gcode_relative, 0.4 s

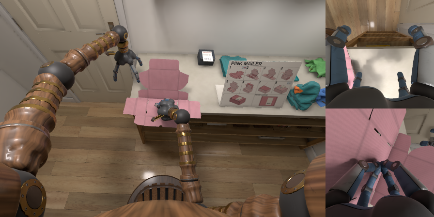R 639 18 850, 65 39 -65, 76 -37 54, 0, tips 0 -7 177, 10 2 179, 1 12 181, -8 3 178. L 877 240 928, 4 3 -100, 73 68 5, 195, tips 0 110 179, 110 0 179, 0 -110 179, -110 0 179. Base. Head 0 58. Camera 107 2 1677, 53 0 -85, 0 -100 0

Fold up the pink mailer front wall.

T1 G91 G1 X5.9 Y1.3 Z5.3 A-4.2 B3.2 C13.7 S0.0
T2 G91 G1 X-44.9 Y39.2 Z14.9 A-0.6 B-1.3 C0.9 S195.4
